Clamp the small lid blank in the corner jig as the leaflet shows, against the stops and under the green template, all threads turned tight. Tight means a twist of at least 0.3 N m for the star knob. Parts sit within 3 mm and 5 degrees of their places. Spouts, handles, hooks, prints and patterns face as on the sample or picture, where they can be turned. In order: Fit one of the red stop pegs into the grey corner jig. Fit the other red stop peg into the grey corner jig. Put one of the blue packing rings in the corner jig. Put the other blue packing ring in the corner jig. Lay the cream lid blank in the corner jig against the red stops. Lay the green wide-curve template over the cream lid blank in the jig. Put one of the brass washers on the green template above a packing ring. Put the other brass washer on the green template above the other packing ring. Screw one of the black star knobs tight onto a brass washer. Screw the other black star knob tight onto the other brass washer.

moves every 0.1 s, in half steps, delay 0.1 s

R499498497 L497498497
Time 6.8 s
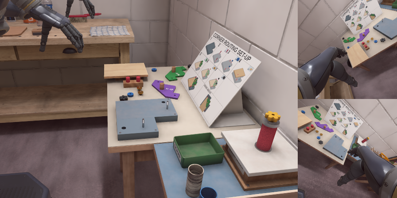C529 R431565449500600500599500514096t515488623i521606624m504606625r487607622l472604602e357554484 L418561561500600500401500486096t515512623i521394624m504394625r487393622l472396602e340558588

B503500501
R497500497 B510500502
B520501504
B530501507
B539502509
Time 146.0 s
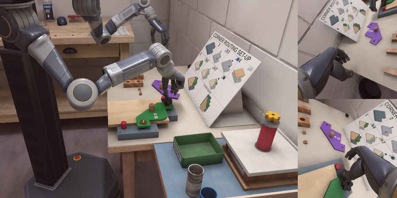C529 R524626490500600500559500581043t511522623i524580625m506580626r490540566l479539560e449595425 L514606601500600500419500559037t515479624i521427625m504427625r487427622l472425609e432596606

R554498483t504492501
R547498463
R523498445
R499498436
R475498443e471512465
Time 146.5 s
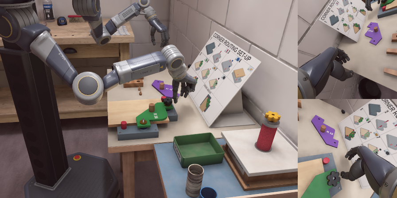C529 R534626481499600500559501581051t515514624i524580625m506580626r490540566l479539560e454590427 L514606601500600500419500559037t515479624i521427625m504427625r487427622l472425609e432596606

R455498457e461522465
R442500481e459528475
R442500503
R460500509
hold
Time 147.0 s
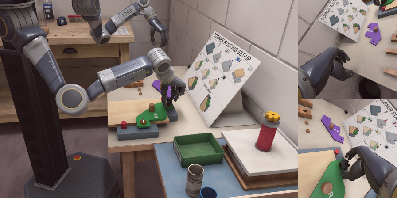C529 R522626475500600500559500581051t515514624i524580625m506580626r490540566l479539560e444596419 L514606601500600500419501559037t515479624i521427625m504427625r487427622l472425609e432596606

hold
R498498500
R498498500
hold
hold
R496498500502478500500
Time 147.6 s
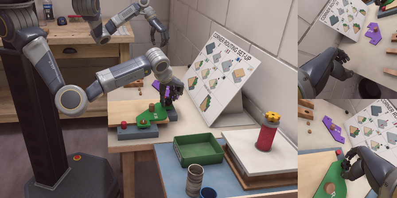C529 R521626475500600500559500580051t515514624i524580625m506580626r490540566l479539560e443597419 L514606601500600500419500559037t515479624i521427625m504427625r487427622l472425609e432596606

R494496500502456500500
R492494500500450500500
R492496500500454500500
R494498500500472500500
R496498498500490500500
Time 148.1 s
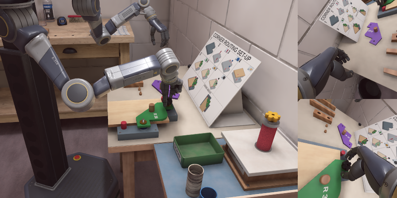C529 R520625476500600500526500597051t515514624i524580625m506580626r490540566l479539560e448592420 L514606601500600500419500559037t515479624i521427625m504427625r487427622l472425609e432596606

hold
hold
R498498498500498500500t500505500i500496500m500495500
R498500498500496500500t500506500i500495500
Ri500495500m500495500
R498498500500502498500t500504500i500495500m500494500
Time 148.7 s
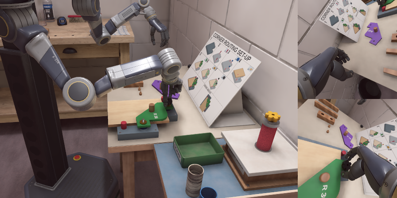C529 R520625476499600500523500597044t515517624i524577625m506576626r490540566l479539560e449591420 L514606601500600500419501559037t515479624i521427625m504427625r487427622l472425609e432596606

Rt500504500i500495500m500494500
R498500498500502500500t500504500i500495500m500494500
R498500498t500504500i500496500m500494500
Rt500504500i500496500m500494500
Rt500505500i500496500m500499499
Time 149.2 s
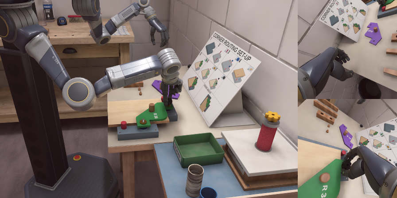C529 R520626476500600500524500597030t515523625i524569625m506568626r490540566l479539560e449592420 L514606601500600500419501559037t515479624i521427625m504427625r487427622l472425609e432596606

R498498498500508500500t500500499i500495500m500500499
R498500498500540500500t500502499i499500500m500497499
R498500500500574500500t502519495i498492498m499488496r500500499l500500499
R500498500500588498500t505533489i498486495m499482493r500500497l500500497e458536495
R502498500500592498500t507539485i498482494m499478491l501500497
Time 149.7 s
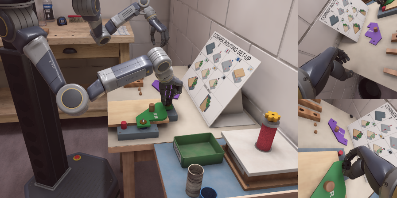C529 R520626476499600500558500582027t513525624i524566625m506568626r490540565l479539559e444596419 L514606601500600500419501559037t515479624i521427625m504427625r487427622l472425609e432596606

R502498500500594500500t508541482i497481493m499476489r500500497
R504498500500594500500t510544479i496480492m498474488r500500497l501501497
R504498498498594498500t512544478
R504498496498588498500t515545478r500500497l500500498
R502496494500556498500m496474487r500501497l500500498
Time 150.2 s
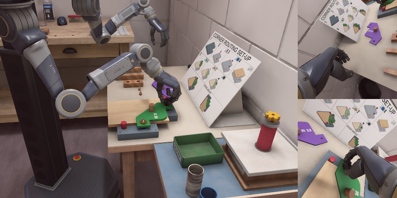C529 R521626477500600500600500510024t507527623i525563625m509568626r490540561l479540555e439603426 L514606601500600500419501559037t515479624i521427625m504427625r487427622l472425609e432596606

R502496492500522500500t519544478m496473487l500500498
R500498494
Rt520545477m493474486r500501498l500501498
hold
Rt521545476
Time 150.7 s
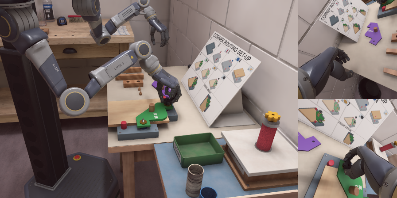C529 R521626477500600500600500494024t507527623i524563624m507568626r490542557l478541552e440604429 L514606601500600500419501559037t515479624i521427625m504427625r487427622l472425609e432596606

Rt519545477i497484494m500473487r499501499l500501499
hold
R500498492500510500500
R502498492500544500500
R502496492498572500500e533486537
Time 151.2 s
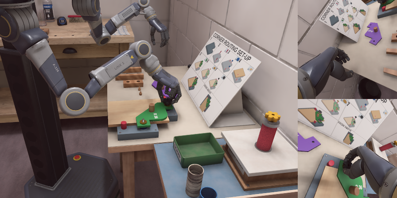C529 R521626477500600501599500489022t511527624i523560624m503568626r490542556l478542551e440604429 L514606601500600500419501559037t515479624i521427625m504427625r487427622l472425609e432596606

R500496492498556500500e529486527
hold
R498498490t518545476i498488495m502472486r500501500
hold
hold
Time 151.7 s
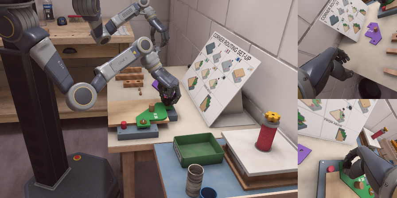C529 R522626477500600500592500462022t510527624i523559624m504568626r490543556l478542551e445602435 L514606601500600500419501559037t515479624i521427625m504427625r487427622l472425609e432596606

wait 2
Rt519545475m501472485 Lt500504501i500495501m500498500r500501499
Lt500513502i501485502m500490501r501512494l501505499
Lt500524501i502474501m501478502r502527477l504522490
Lt500527498i502475498m502472500r502530458l507536469
Lt500520497i501483497m502477499r499518455l505527458
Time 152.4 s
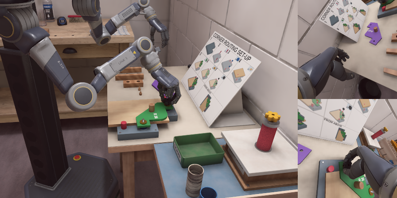C529 R522626477500600500592500462022t510527624i523559624m504568626r490543556l478542551e445602435 L514606601500600500419501559063t515492626i522411628m504416627r490442613l474434607e432596606

Ll502512466
Lr500500488
Lr501499496l501500496
Rt516539483i498490496m501476489 L500496498t500492501i500506501m500503499r501500498l501499496
Rt507515497i499496499m501490497 L508490498500496500500t500484501i500515501m500512499
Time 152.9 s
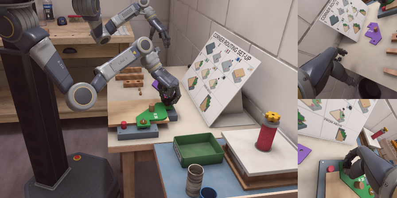C529 R522626477500600500592500462022t510527624i523559624m504568626r490543556l478542551e445602435 L514606601500600500419501559096t515512623i523394624m506394626r489460567l478462563e432596606

R498498490500504500500t500499500i500501500m499500500 L520486500500492500500t500485501i500514501
Rt500498500i500502500m499502500 L546500501500484500500t500488500i500511500m500512500l500500499
R498498492498506502500t501498500i500504500m499503500 L568520503502476500500t500488500i500511500m500513500
R498498492498504502500t501497499i500505500m499504499 L580532500502472500500t500493500i500510500m500512500e540494497
Rt503490500i501515501m500510499r500500503l500499501 L582536500500472500500t500494500i500504500m500510500e542494495
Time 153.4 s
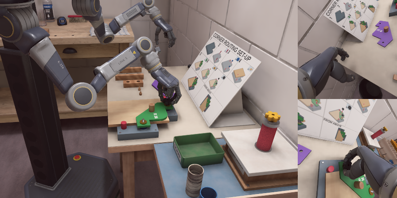C529 R522626477501600501592500461026t509524624i524560624m505571627r490543556l478542551e445602435 L522606602500600499414500551069t515494624i523412626m506408625r490460566l479461560e438594607

Rt504486500i500526501m501515498r500498506l501498505 L582536502500470498500i500503500m500505500e546496493
R498496490500502500500t504490501i499528501m502509500r500499504l501498504 L582538502502470498500m501500500e548496489
R496482494i499512501m501502500r500498505l501498504 L584538502502470498500t501491499i500506499m500503499r500499498l500500498e552494487
R490464488500498500500t501500500i499499500m501498500r500499504l500499504 L584538504500470498500t500498500i500501500m500502500r500500499l500500499e554490487
R475464463500490500500i500494501r500498503l500500504 L580538504500472498500t500501500m500501500r500500501
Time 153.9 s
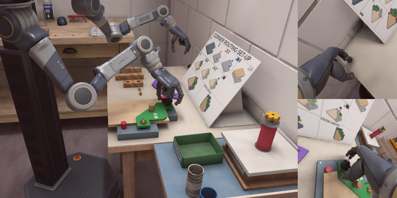C529 R522624476500600500591500459061t514510624i524588625m506584626r490542562l479539555e445602434 L548617602499600500403500523049t515484624i523422625m506419625r490460566l479461559e451592605

R458472433500482500500i500496500r500500502 L572538502502474498500r500500501l500500501
R450480415500480502500r500500502 L548534501502482498500
R448482411500480502500i500499500 L524528499502490498500
R448484413500478500500e433520459 L508518500
R448484415500478500500
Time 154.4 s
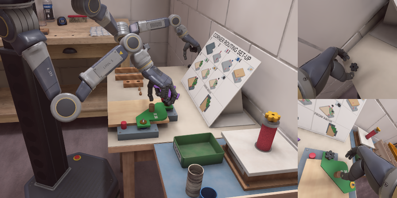C529 R512616458500600500596500473056t514512624i524582625m506583625r490540566l478539559e433607425 L564627603500600500400500504049t515485624i523421626m506421625r490460566l478461560e462591601

R448484415500480500500
R448484413500480502500
R450484413500478502500 L498498500
R450484413500478500500
R448484413500478500500e458500479
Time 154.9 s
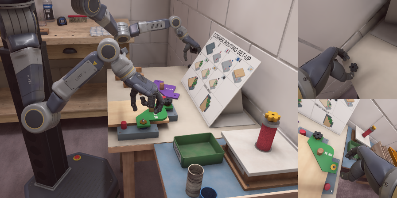C529 R498612435500600500600500493056t514512624i524582625m506583625r490540566l478539559e415611418 L564628604500600500400500504049t515485624i523421626m506421625r490460566l478461560e462591600

R448486413500478502500e463494475
R448484413500480502500e469492477
R450484413500480500500e473490475
R450484413500478500500e475486471
R448484413500478500500e479482466
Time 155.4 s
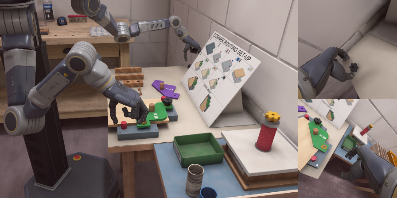C529 R484608411500600500599500513056t514512624i524582625m506583625r490540566l478539559e405611413 L564628604500600500400500504049t515485624i523421626m506421625r490460566l478461560e462591600

R448484415500478500500e479478464
R450486415500478502500
R450486415498480502500
R452490419500482500500e469464455
R465502443500486500500e467472467
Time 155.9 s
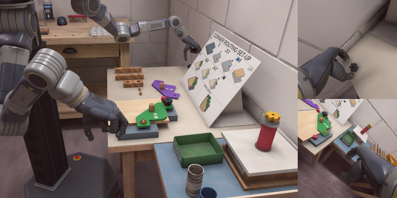C529 R471604387500600500594500533056t514512624i524582625m506583625r490540566l478539559e399604403 L564628604500600500400500504049t515485624i523421626m506421625r490460566l478461560e462591600

R479514468500492500500
R492512488
R498506496
R498500500498500500500
hold
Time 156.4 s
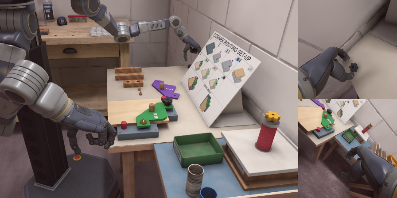C529 R466606378500600501592500540056t514512624i524582625m506583625r490540566l478539559e395601399 L564628603500600500400500504049t515485624i523421626m506421625r490460566l478461560e462591600

hold
R498500500
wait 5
R500500502 L498498502
hold
hold
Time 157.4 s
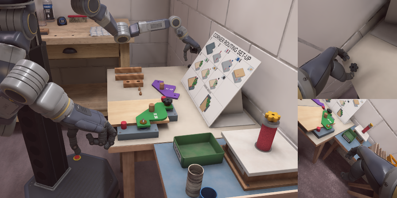C529 R466606378500600500592500540056t514512624i524582625m506583625r490540566l478539559e395601400 L564628604500600500400500504049t515485624i523421626m506421625r490460566l478461560e462591600

hold
L498520500500496500500
L500540502500494500500
L500546502500496500500
L498538500
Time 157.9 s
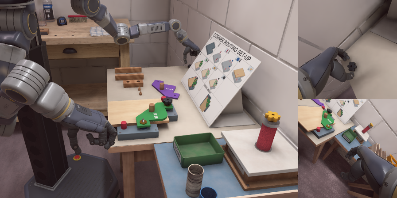C529 R466606379500600500592500540056t514512624i524582625m506583625r490540566l478539559e395601400 L564634604500600500400500501049t515485624i523421626m506421625r490460566l478461560e462592599

L498522500
hold
L498500498
hold
hold
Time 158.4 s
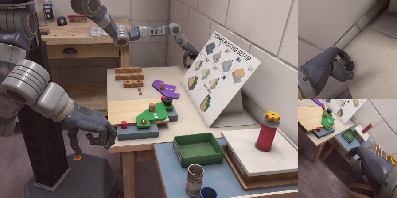C529 R466606379500600500592500540056t514512624i524582625m506583625r490540566l478539559e395601400 L564638604500600500400500501049t515485624i523421626m506421625r490460566l478461560e462594598

hold
L498498500500496500500t500495500i500505500m500504501
L498498500500494500500
L498498500500498500500t500495500i500505500m500505500
L498498500500502500500t500496500i500506500m500506500
Lt500496500i500506500m500506500
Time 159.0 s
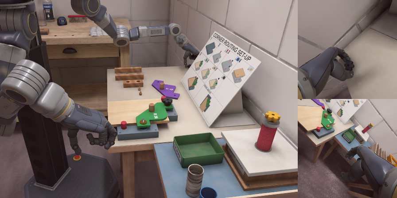C529 R466606379500600500592500540056t514512624i524582625m506583625r490540566l478539559e395601400 L564638604500600500400500498041t515481624i523426626m506425626r490460566l478461560e461594597

L498498500500502500500i500506500m500505500
Lt500501500i500501500m500506500
Lm500506500
Lt500498500i500503500m500501500
Lt500491499i500505499m500501499r500500499l501500499
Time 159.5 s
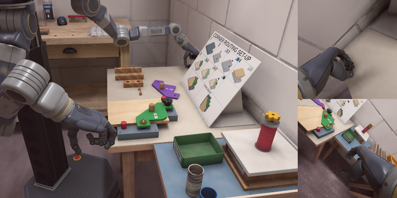C529 R466606379500600500592500540056t514512624i524582625m506583625r490540566l478539559e395601400 L565638604500600500400500500034t515481625i523430626m506433626r490460566l478461560e462594598

Lt501488498i500506498m500501498r500500497l501500497
Lt501488498m500503498
Li499506499m500504499r500500497l501500497
L498496500m500504499r500500497l501500498
L494480498i499507499r500500497l501500498
